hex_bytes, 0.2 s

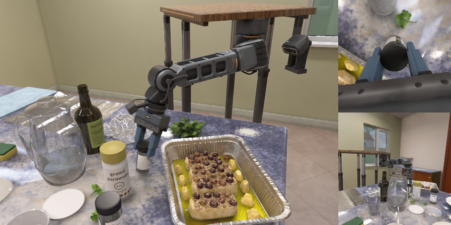R -92 434 656, -29 94 -20, -79 -11 61, 45. Camera 528, -2 43 90, 100 4 0

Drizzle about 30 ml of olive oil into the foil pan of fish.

8187EE8078287CB80993B
